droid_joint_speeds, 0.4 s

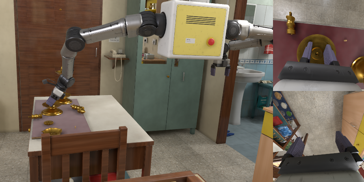R joints 3 90 -31 144 67 -74 57, 260 -366 288, 0 0 -100, 0 -100 0, 94. L joints 50 72 -103 70 46 -47 -55, 346 723 79, 1 57 -82, 100 -1 0, 36. Torso joints 518. Base. Camera -1295 629 560, 94 -26 -23, -25 -97 6

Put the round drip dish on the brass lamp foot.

[0.00, 0.01, 0.00, 0.00, 0.00, 0.01, 0.00, 0.00, -0.01, -0.02, 0.00, -0.03, 0.00, 0.02, 0.00, 0.46, 0.000, 0.000, 0.000, 0.000]
